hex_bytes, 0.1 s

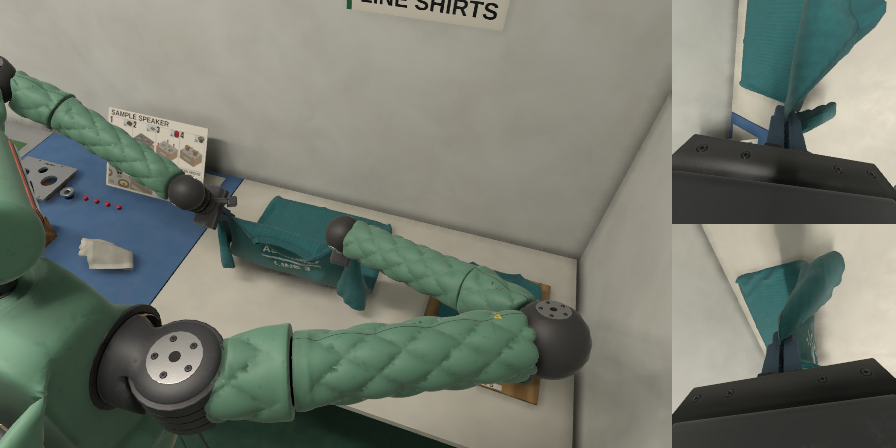R 26 996 877, 4 85 53, -29 52 -80, 3. L -305 994 998, 31 85 43, -29 52 -80, 3. Base. Camera 2059, 0 72 70, 100 0 0

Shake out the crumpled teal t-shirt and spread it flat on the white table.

803906834800800800FFF7F8906840800800800FF9800800800
